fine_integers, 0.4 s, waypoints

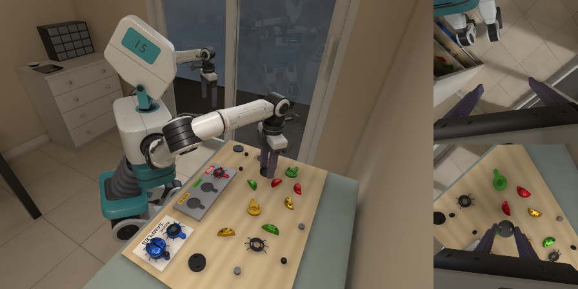R 386 -446 98, 1 0 -100, -19 -98 0, 49. L 440 201 89, 0 0 -100, 0 100 0, 128. Base. Camera -49 -956 672, 34 74 -58, 91 -42 -1
38584,-44621,9822,31240,-3072,168,4865,43985,20053,8873,0,-31397,9,12800,0,0,0

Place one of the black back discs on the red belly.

31160,-37283,9754,29527,-10871,-64,3865,43987,20051,8875,-1,-31414,2,12800,1,5,-4
